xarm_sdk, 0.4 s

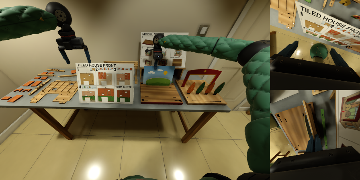R 844 -247 155, -15 2 -99, 98 -12 -15, 4. L 688 276 298, 0 0 -100, 0 -100 0, 110. Base. Camera 148 -7 518, 75 -7 -65, -9 -100 0
right.set_servo_cartesian([843.7, -247.2, 154.5, -171.6, 0.0, 83.3])
right.set_gripper_position(29)
left.set_servo_cartesian([687.8, 276.4, 297.5, -180.0, 0.2, 0.1])
left.set_gripper_position(850)
base.move(0.0, 0.0, 0.0)

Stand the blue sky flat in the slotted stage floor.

right.set_servo_cartesian([820.4, -245.8, 154.0, -179.6, 0.1, 83.2])
right.set_gripper_position(3)
left.set_servo_cartesian([686.4, 276.0, 298.6, -179.9, 0.1, 0.1])
base.move(0.1, 0.0, 0.0)
